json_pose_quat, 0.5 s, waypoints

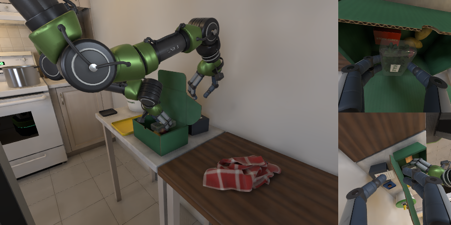R 635 -59 253, -8 33 -94, -99 6 11, 35, tips 0 -27 145, 12 25 147, -12 25 147. L 526 68 100, 49 22 -84, -29 95 8, 52, tips 0 35 145, 12 -34 146, -12 -34 147. Base. Camera 250 -603 436, 39 85 -36, 91 -42 -2
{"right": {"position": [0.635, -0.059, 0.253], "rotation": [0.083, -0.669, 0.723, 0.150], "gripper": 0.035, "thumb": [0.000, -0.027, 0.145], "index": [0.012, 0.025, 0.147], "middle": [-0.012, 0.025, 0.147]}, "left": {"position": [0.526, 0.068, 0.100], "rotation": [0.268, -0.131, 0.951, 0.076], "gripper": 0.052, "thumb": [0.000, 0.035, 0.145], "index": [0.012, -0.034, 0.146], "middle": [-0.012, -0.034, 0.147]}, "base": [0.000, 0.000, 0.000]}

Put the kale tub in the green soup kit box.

{"right": {"rotation": [0.083, -0.668, 0.724, 0.150], "index": [0.012, 0.026, 0.147], "middle": [-0.012, 0.026, 0.147]}, "left": {"position": [0.526, 0.067, 0.047], "rotation": [0.268, -0.129, 0.952, 0.073], "gripper": 0.037, "thumb": [0.000, 0.027, 0.144], "index": [0.012, -0.028, 0.145], "middle": [-0.012, -0.026, 0.146]}}
